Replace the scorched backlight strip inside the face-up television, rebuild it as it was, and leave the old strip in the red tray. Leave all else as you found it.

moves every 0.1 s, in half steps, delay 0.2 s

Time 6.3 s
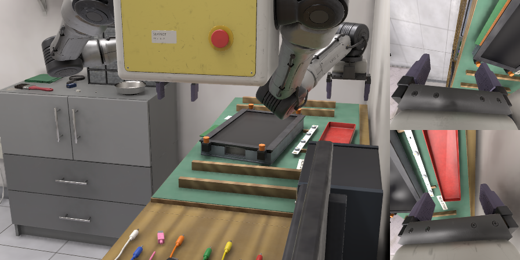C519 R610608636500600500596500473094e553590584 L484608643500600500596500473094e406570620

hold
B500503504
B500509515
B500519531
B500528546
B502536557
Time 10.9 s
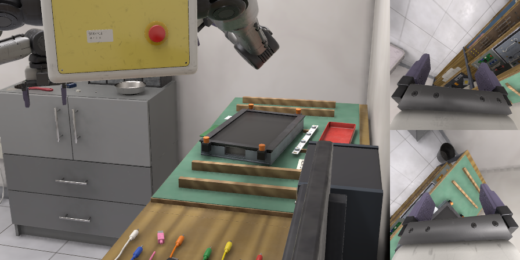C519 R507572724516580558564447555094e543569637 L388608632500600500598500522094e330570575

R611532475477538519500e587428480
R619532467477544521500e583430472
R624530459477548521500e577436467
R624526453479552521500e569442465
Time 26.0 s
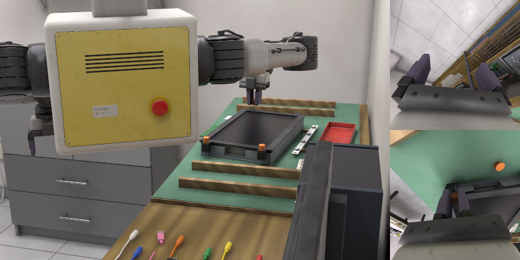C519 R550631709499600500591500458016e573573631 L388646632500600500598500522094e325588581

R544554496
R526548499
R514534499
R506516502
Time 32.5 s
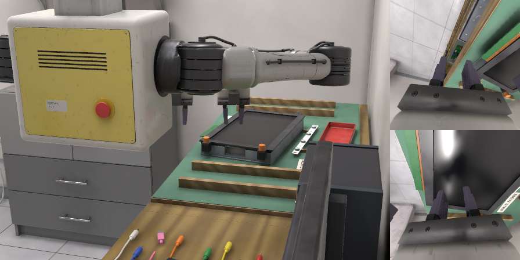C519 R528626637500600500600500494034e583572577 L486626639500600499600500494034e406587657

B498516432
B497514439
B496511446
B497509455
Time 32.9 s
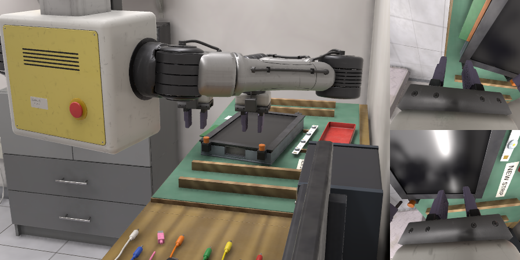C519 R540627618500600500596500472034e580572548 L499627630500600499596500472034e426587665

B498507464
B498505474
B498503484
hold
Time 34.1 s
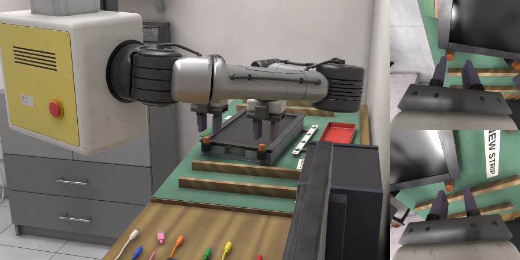C519 R546626601500600499590500457034e574572525 L508626619500600500590500456034e441587666

R492506508500498500500 L490506506500498500500
R489506513 L486508509500496500500
R490506510502498500500 L488506509
R494504506 L494504506
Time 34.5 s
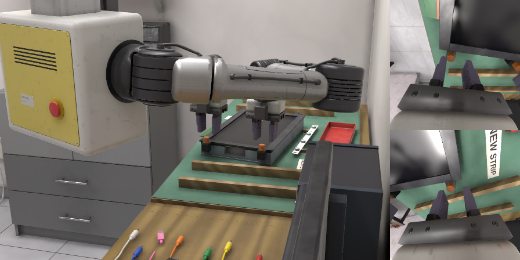C519 R546627602500600499590500457034e574572526 L507627620500600500590500457034e440588666

R498502502500498500500
R500500500
hold
hold
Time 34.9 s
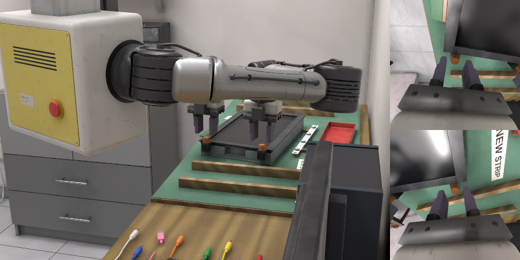C519 R544628603500600500591500458034e574573527 L505628621500600500591500458034e438588667

R500506500 L500506498
R500514500 L500514498
R500524498 L500524500
R500530498500500500473 L500530500500498500473
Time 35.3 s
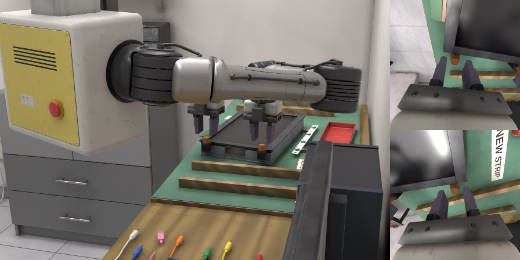C519 R544629603500600500591500459034e574573527 L506629621500600500591500458034e438589667

R500528500 L498528500
R500518500 L500518500
R500508500 L500508502
L500502500
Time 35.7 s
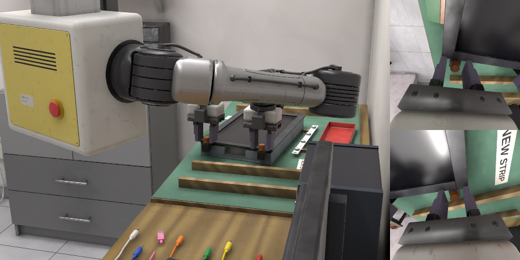C519 R544634603500600500591500459034e573576527 L505634621500600500591500459034e438592666

hold
R500500500500500500492 L500500500500500500482
R500500500500500500492
R500500500498500500492
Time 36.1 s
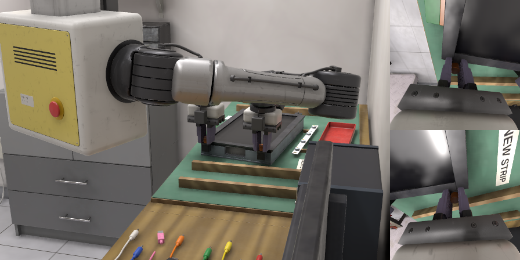C519 R544635603500600500591500459016e573577527 L505635621500600500591500459016e438592666

R500500500496500502500 L500500500498500500500
R500498500494500504500 L500500500494500502500
R500498500490500504500 L500498500488500505500
R502496502486500505500 L500496500486500507500
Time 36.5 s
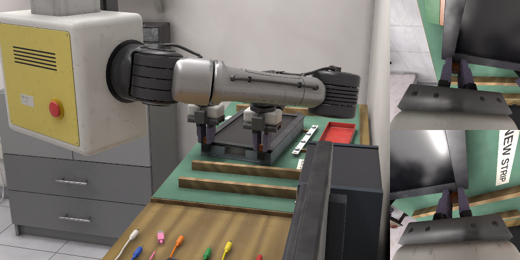C519 R544635603499600498591500459016e573577528 L505635621500600499591500459016e437592666

R502496502488500507500 L500496500488500505500
R502496502492500504500 L502496500492500504500
hold
L500500500
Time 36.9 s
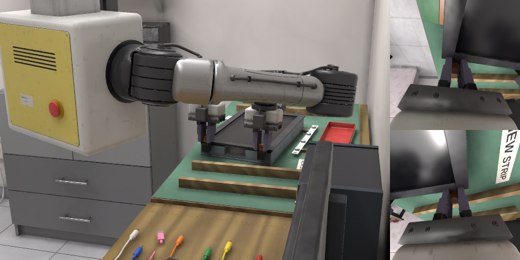C519 R544634603495599490591500459016e573577531 L505634621496599490591500459016e437593666

hold
hold
R500498502504500498500 L500498502502500498500
R500496502506500498500 L500496502504500498500
R502490502512500495500 L500494500508500496500
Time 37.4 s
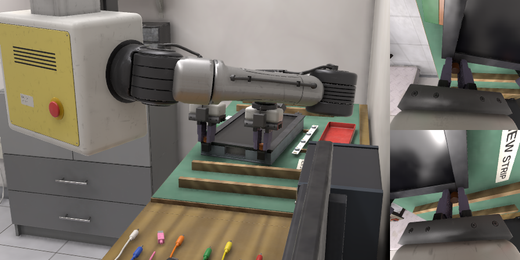C519 R544634603495599489591500459016e572576532 L505634621495599490591500459016e437593666

R504486498514500493500 L500490498512500493500
R511484486512500493500 L498486492512500493500
R525490473508500496500 L495484484510500496500
R536508462 L491496468
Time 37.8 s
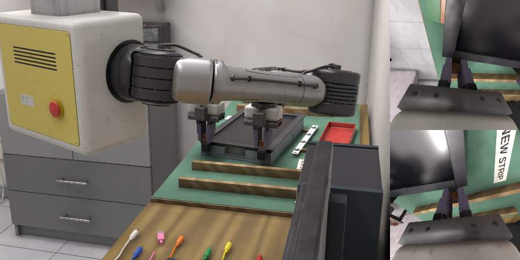C519 R545632603499600497591500459016e573576529 L505633621499600496591499459016e437592667

R540528458e504502450 L486512457502500500500
R529544467e501508466 L486538461
R515550481e499514480 L491554472
R506542496 L495550486
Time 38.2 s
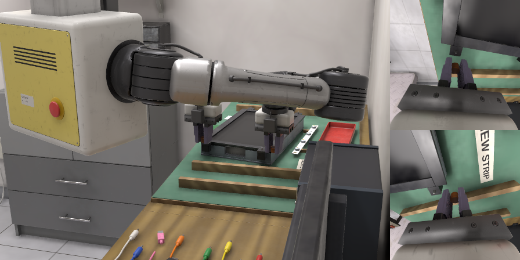C519 R552635595500600500591500459016e574575519 L503633613500600500591500459016e439592665

R502526500 L498534496
L500516500
R502502500
hold
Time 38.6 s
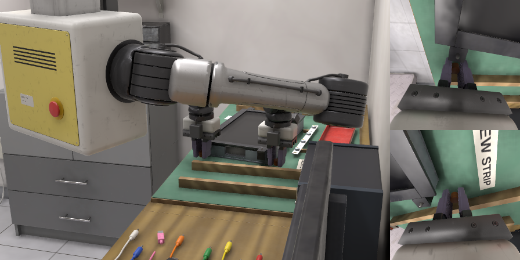C519 R553643594500600499591500459016e574578517 L502643611500600500591500459016e439598663

hold
R500504500 L500504500
R500508500 L500508500
R498514500 L500514500
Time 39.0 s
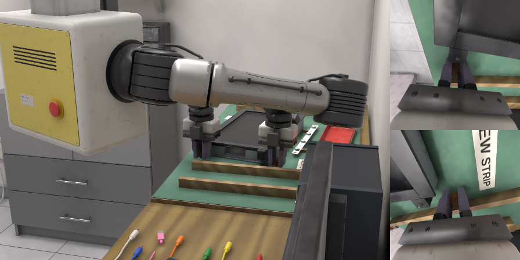C519 R554643594500600499591500459016e574578517 L502643611500600500591500459016e439598663

R498518500 L500516500
R500516500 L500516500e502500500
R500510500502502500518 L500510500502500500518
hold
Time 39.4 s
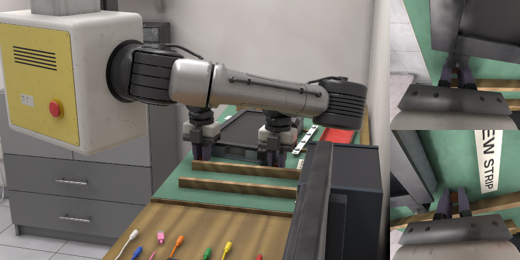C519 R553646593500600499591500459016e574580517 L502646611500600500591500459016e439600662

R500502500500500500500 L500502500
hold
hold
hold
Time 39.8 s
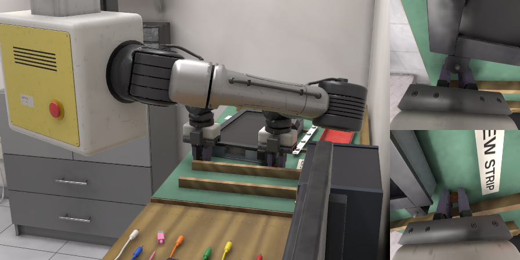C519 R553647593500600500591500458016e574580517 L502647611500600501591500459023e439599662

hold
hold
hold
hold
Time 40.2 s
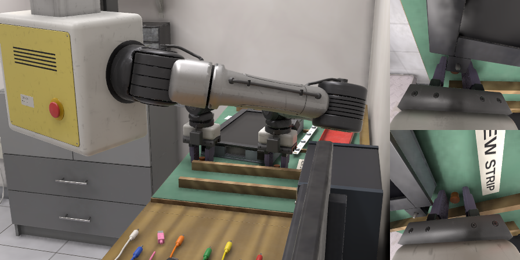C519 R553647593500600500591500458034e574580517 L502647611500600500591500459034e439599662

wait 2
R500490500 L500492500
R500480500 L500484500
R500464500 L500470502
R500452500 L496456504
R500444504 L491444512498500498500
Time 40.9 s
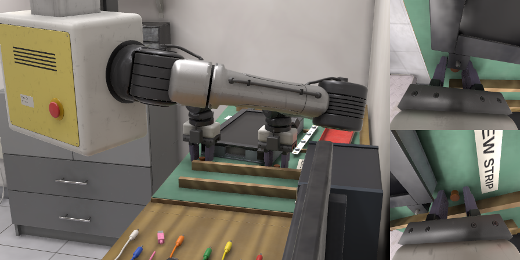C519 R553645593500600500591500458034e574580517 L502645611500600501591500459034e439599663

R497446512500500500506 L481442523498500496500
R485460535e501480532 L466450538496500492500
R476474559e497486564 L452460552496500490500
R468488583 L445470562496500490500
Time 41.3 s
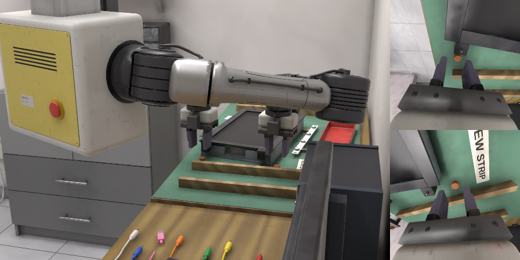C519 R553634594500600500591500458034e574575517 L500634613502600499591498459034e437594666

R462496598 L445476564494500490500
R460502600 L449480562493500486500
R460502600 L455484562493500482500
R460502602 L465490562491500478500
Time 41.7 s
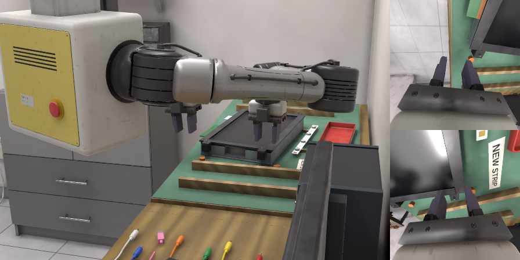C519 R547630611500600500591500458040e572574534 L489627625509599496591490459034e419590675

R460500602e456500600 L475496561489500476500
R460500602e450496598 L482498559487500473500
R462500602 L486498557487500471500
R462502602 L484498557487500471500
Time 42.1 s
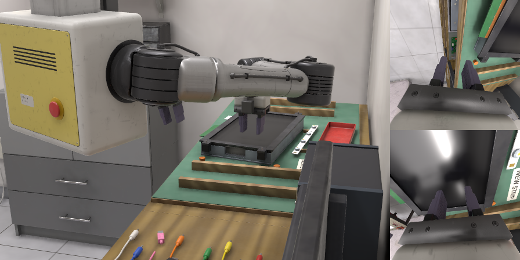C519 R538631632500600499591500458040e564576556 L481625639525596489588473460034e397590679

R460500602 L484498557487500473500
R462502598 L484498557487500473500
R466502590 L486498553487500475500e435494489
R475502567 L490498538491500480500e456492492
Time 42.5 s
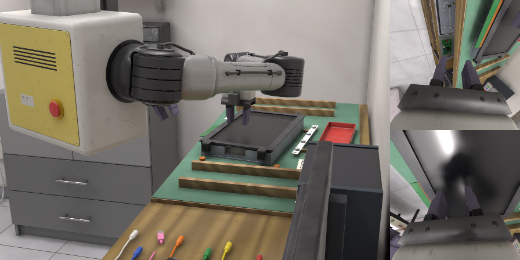C519 R530631654500600499591500458040e550576576 L478624651544587480580451464034e378590678

R484502543 L493498524495500486500
R495502518 L498498510
R500502504 L500500502
hold
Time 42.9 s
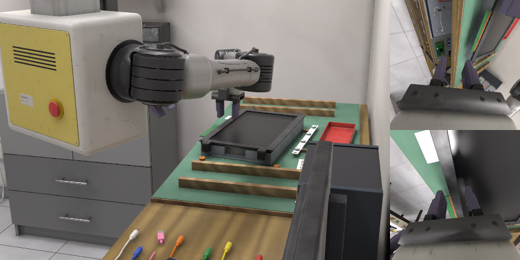C519 R523631669500600500591500458040e535576589 L475624660557578474571438467034e367589676

hold
R500504500
R500510500
R502520500
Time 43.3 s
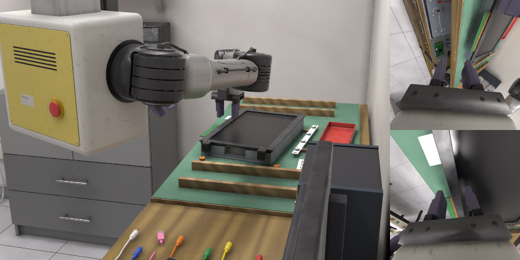C519 R523631670500600500591500458040e534577589 L475624660557578474571437468034e367589676

R502524500500500500467
R500522500
R500514500
hold
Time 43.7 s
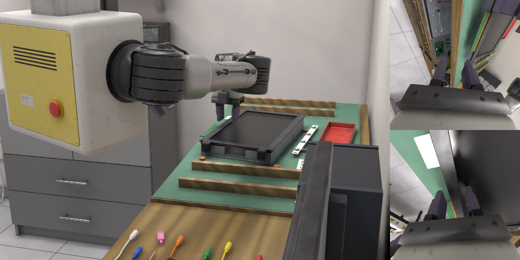C519 R524635670500600500591500458040e534579589 L475624660557578474571437468034e367589676

R500502500
R500500500500500500467
hold
R500500500
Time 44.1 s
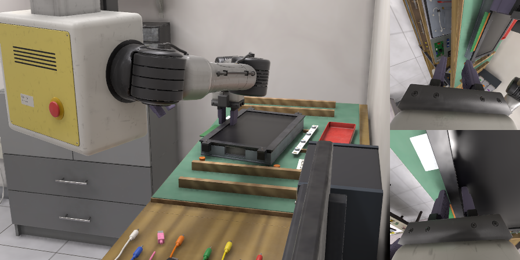C519 R524637670500600500591500458024e533580590 L475624660557578474571437468034e367589676

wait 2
R500496500
R500490500
R500478500
R500468500e506476502
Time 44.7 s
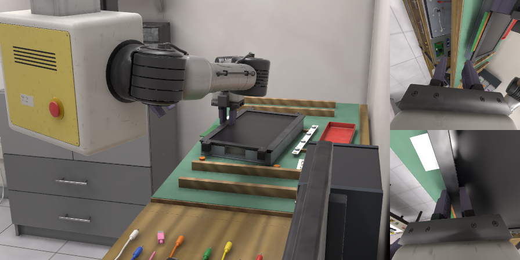C519 R523637670500600500591500458021e533580590 L475624660557578474571437468034e367589676

R502470500
R502476500
R500488500
hold
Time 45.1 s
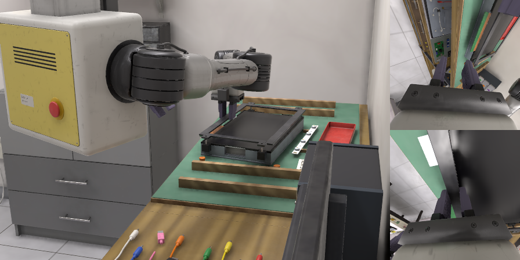C519 R523631670500600500591500458021e535576589 L475624660557578474571437468034e367589676

hold
R504498490500506500500 L506502506498500496500
R507496478500512498500 L513504513496500492500
R514492457500522498500 L523506523491500486500
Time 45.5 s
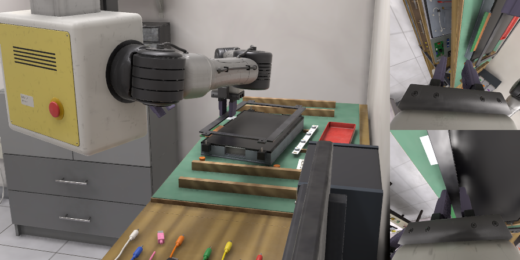C519 R523630670500600500591500458021e535575589 L475624660557578474571437468034e367589676

R518490441498530500500 L531504533489500478500
R519490431498536500500 L536506541489500476500
R519492427498536500500 L538506542489500474500
R519494425500538500500e557496435 L538508542489500474500
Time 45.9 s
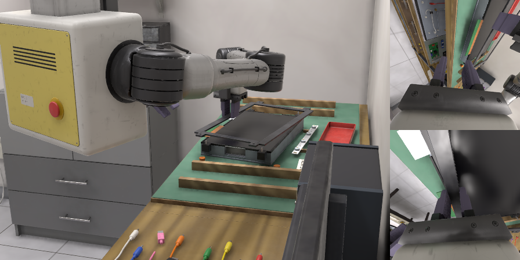C519 R526628662500600500583500445021e544575582 L479624665565570470564428471034e368592675

R521496425500538500500e551496438 L536508545489500474500
R521498427498538500500e545496438 L536506545489500474500
R519500427498538500500 L536506545489500474500
R519502427498538500500 L536506545489500474500
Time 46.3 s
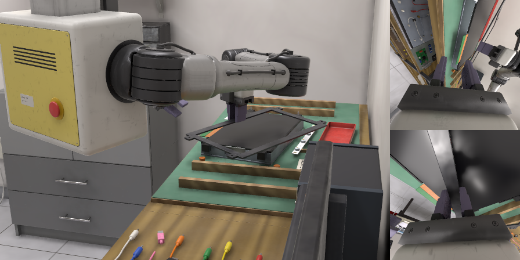C519 R530627646500600501564500423021e556575569 L487626674576554464549416478034e372599673

R521504425498538500500 L536506543489500474500
R521506425498538500500 L536506543489498474500
R519506427500538500500 L536506543487498475500
R519506427500536500500 L536506545487500475500
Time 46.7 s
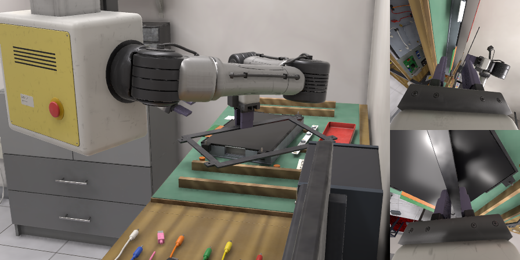C519 R534627631500600500540500408021e565576555 L495627684585535460532406485034e381609670

R519504429498536500500 L536508543489500474500e567524485
R521504429498538500500 L541510532491500478500
R519506427498538500500e519496425 L545514520493500482500
R519508427498536500500 L552520500496498490500
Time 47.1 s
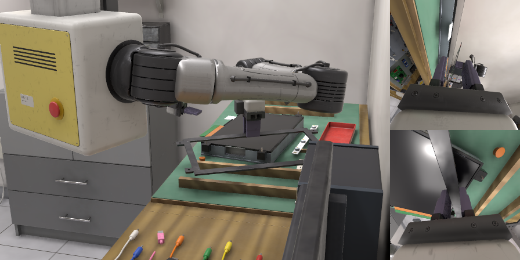C519 R539629615501600501513500401021e570577540 L502629693590514458513401494034e394616666

R519508431500534500500 L555524484498498496500
R516518441500530500500 L551522478
R512528455498524500500 L541514480
R505528476498512502500 L527508487
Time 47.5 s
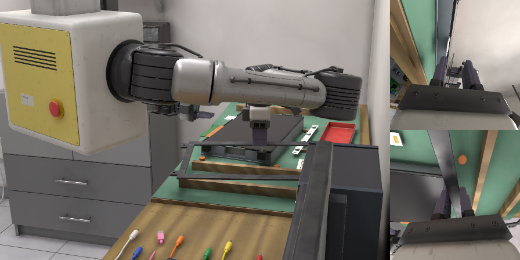C519 R543630600501600501484501401021e573577524 L513633694591505458504400498034e408618663

R502520492498504502500 L516504493
R500512500 L508500498
hold
R500500500500500500500
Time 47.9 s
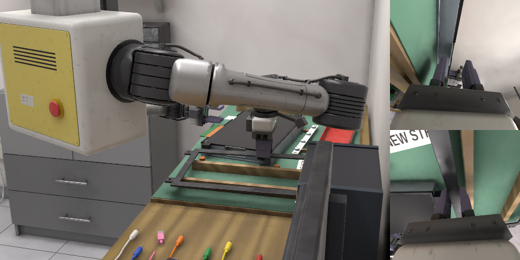C519 R544636593500600500473500404021e574579518 L520635691591505458505400498034e414619661

hold
hold
R500500500498500502500 L504500498
R500502500496500502500 L510500496
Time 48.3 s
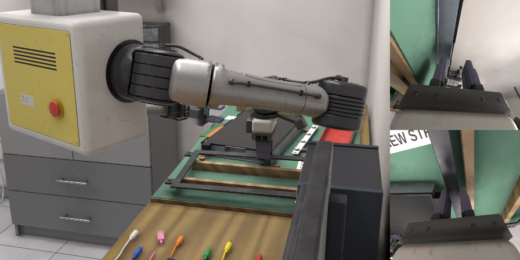C519 R545636593500600500473500404021e574580518 L520635691591505458505400498034e415619661

R502506500494500504500 L518500491
R502510500 L524500489
R500514500496500502500 L527502487
R500514500 L527502487
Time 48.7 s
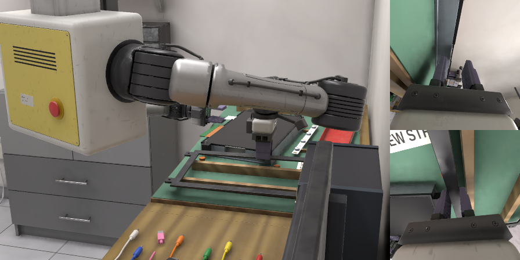C519 R545637593499600498473498404021e573580518 L522635690591505458505400498034e416619660

R500510500 L520502491
R500506500 L512500495
L506500498
hold
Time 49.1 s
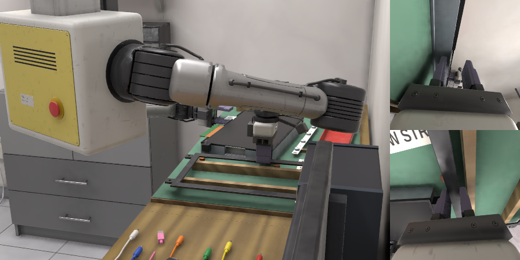C519 R545640593497600496473495404021e573581519 L527635688591505458505400498034e421619659

R500500500
R500500500502500500519 L500500500500500500466
hold
hold
hold
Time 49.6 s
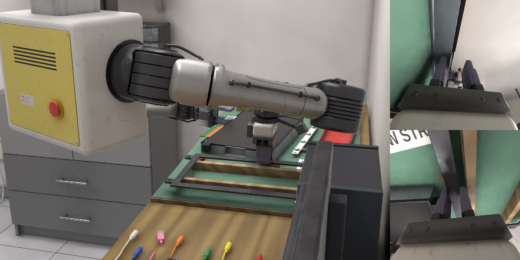C519 R545640593497600496473495404021e573581519 L528635687591505458505400498034e422619659

hold
hold
L500496504
hold
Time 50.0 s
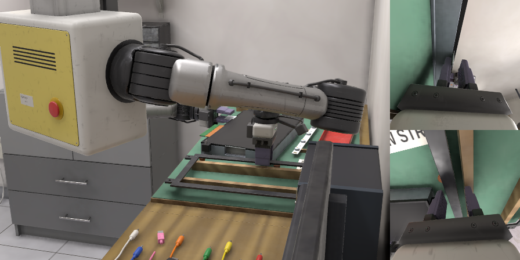C519 R544640592497600496473496404039e573581519 L528636687591505458505400498014e422619659

hold
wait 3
L500496506
L500496508
hold
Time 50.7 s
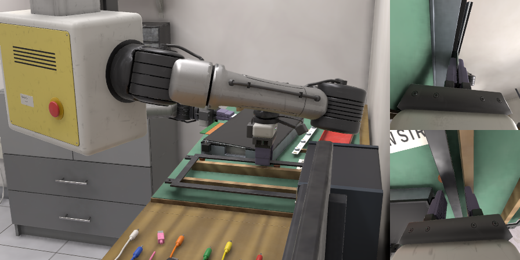C519 R544640592497600496473496404039e573581519 L528635687591505458504400498002e422619659

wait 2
R502500506 L500496504500500498500
R502500504 L500492504
R500494502 L500484504498500496500
R500486498 L500476504496500492500
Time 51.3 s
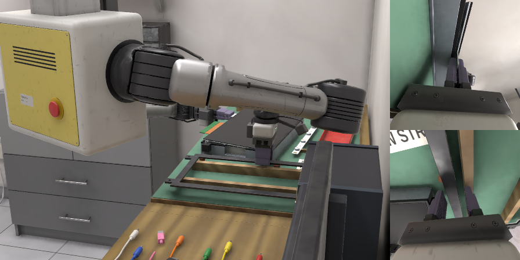C519 R544640592497600496473496404039e573581518 L528635687591505458504400498002e422618659

R500472498 L502470502494500490500
R496462500500500500486 L502470500494498492500e492498504
R484462507 L500474498494500492500e492498506
R475468515e503484522 L500480500e498500502
